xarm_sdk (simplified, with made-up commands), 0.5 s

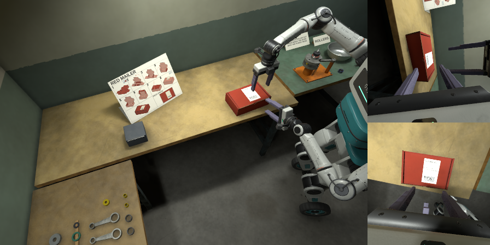R 536 -202 994, 0 0 -100, -87 -50 0, 90. L 483 -115 920, 48 -82 -31, 15 -26 95, 70. Base. Camera 791 756 1895, 14 -58 -80, -99 -14 -7
right.set_servo_cartesian([535.9, -202.2, 994.2, -179.9, -0.2, -60.3])
right.set_gripper_position(594)
left.set_servo_cartesian([483.4, -114.7, 920.5, 107.9, 0.0, 30.1])
left.set_gripper_position(466)
base.move(0.0, 0.0, 0.0)

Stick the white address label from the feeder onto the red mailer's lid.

finish()
